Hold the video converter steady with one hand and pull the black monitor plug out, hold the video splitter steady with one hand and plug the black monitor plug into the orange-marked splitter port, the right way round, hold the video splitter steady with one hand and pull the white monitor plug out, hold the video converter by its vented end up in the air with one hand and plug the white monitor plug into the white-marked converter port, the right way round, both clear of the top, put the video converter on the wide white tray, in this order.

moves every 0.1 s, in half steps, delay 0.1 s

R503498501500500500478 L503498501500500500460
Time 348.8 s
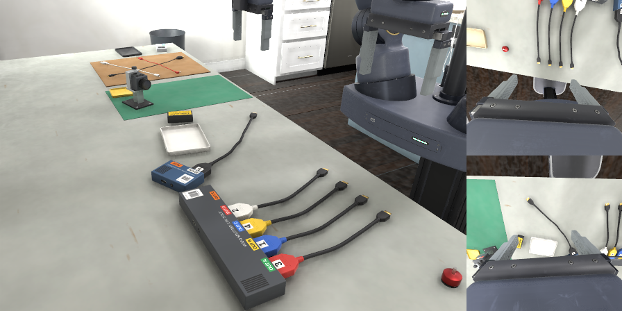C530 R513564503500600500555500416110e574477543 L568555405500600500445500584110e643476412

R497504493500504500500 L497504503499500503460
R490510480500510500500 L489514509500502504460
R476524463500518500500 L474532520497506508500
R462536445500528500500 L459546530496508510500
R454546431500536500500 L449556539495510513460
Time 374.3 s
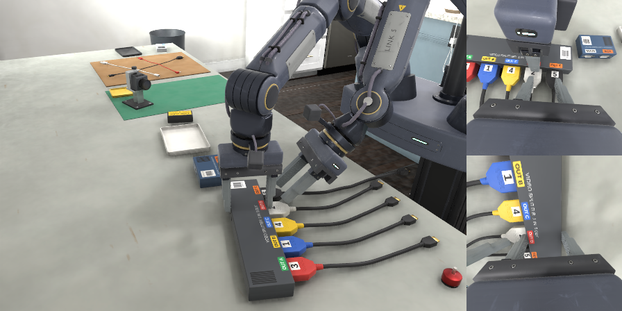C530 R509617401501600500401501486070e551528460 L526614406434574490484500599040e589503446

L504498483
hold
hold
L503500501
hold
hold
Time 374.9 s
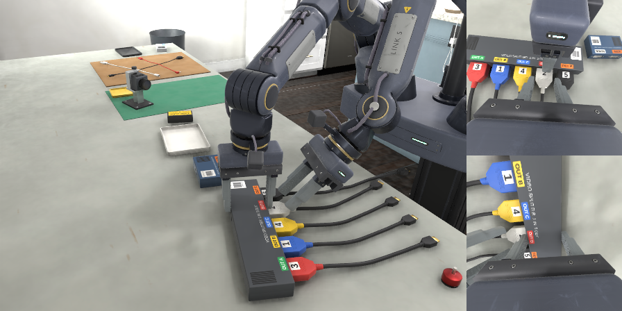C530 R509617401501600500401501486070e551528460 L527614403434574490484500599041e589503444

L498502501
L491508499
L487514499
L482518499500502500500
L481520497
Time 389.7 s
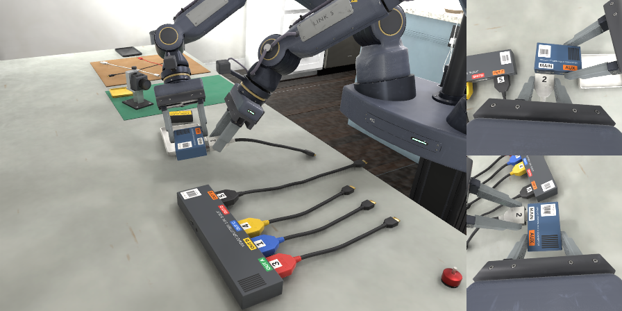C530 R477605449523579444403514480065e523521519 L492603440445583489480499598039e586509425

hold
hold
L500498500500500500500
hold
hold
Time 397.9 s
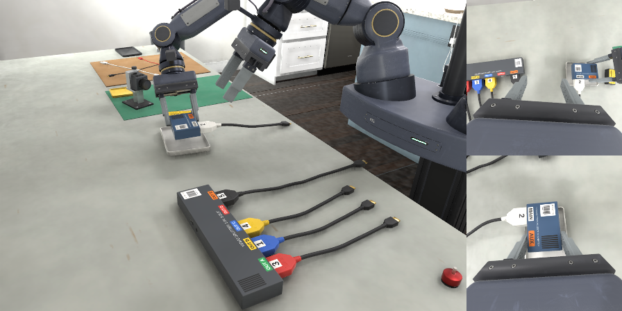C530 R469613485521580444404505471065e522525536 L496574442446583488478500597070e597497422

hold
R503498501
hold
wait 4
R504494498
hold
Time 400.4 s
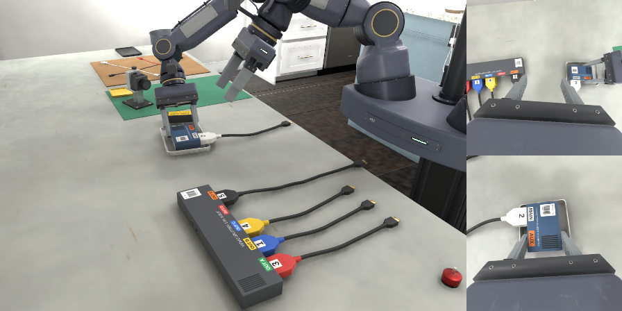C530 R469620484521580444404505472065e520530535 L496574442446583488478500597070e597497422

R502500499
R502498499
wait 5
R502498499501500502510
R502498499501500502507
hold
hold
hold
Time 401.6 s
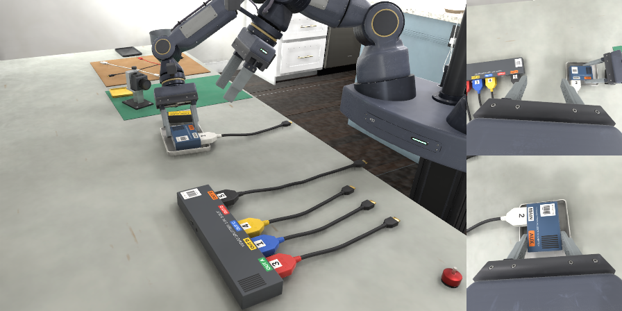C530 R469620484521580444405505471067e520530535 L496574442446583488478500597070e597497422

hold
R504492498
R504484498
R506468500
R512450504
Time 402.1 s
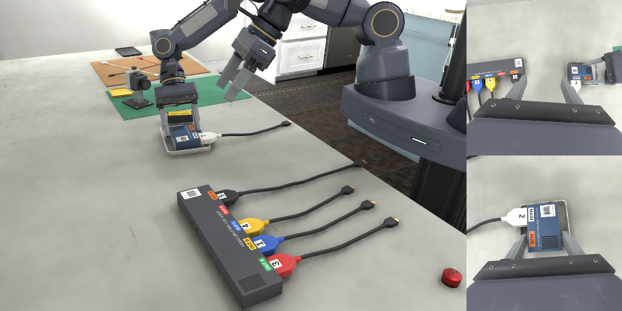C530 R469619484521580444404505471072e521529535 L496574442446583488478500597070e597497422

R526432506500500500528
R543420510
R555418512
R558418515
R550436511
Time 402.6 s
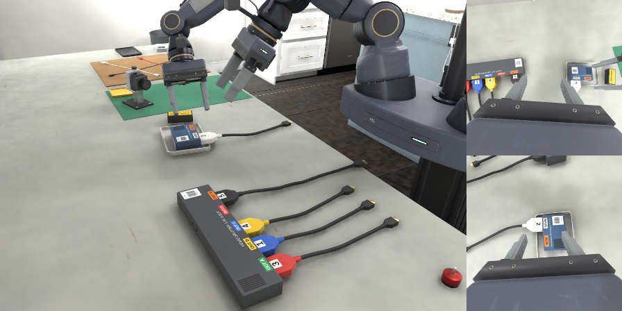C530 R477602486521580444404504471072e528513539 L496574442446583488478500597070e597497422

R532458508
R516480502
hold
hold
R504498500
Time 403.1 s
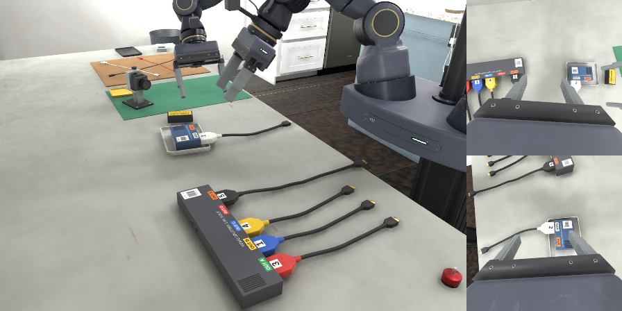C530 R484593488521580444404505471100e535504541 L496574442446583488478500597070e596497422

hold
hold
hold
R502498499
hold
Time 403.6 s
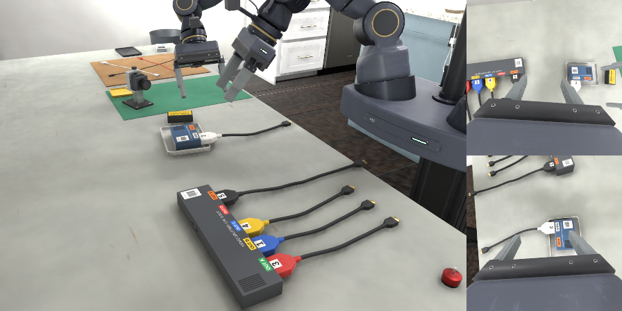C530 R484592488521580444404505471100e535504541 L496574442446583488478500597070e597497422

hold
hold
hold
hold
hold
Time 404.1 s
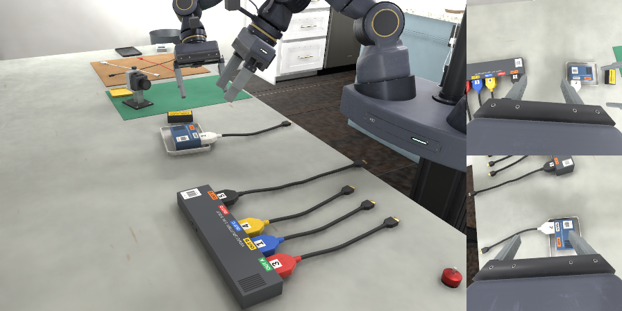C530 R484593488521580444405505471100e535504541 L496574442446583488478500597070e597497422

done
